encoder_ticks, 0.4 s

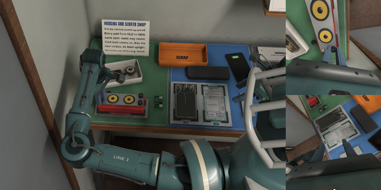R joints 124 44 -102 134 -83 51 35, 349 -29 136, 30 51 -81, 86 -51 -1, 57. L joints 92 71 -80 89 90 -102 -107, 456 441 69, 0 0 -100, -82 58 0, 16. Torso joints 283. Base. Camera -308 417 1010, 62 -11 -77, -17 -98 0
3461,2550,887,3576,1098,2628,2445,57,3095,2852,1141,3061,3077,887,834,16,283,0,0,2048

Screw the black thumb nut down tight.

3461,2550,887,3576,1098,2628,2446,57,3095,2852,1141,3061,3076,887,824,31,283,0,0,2048
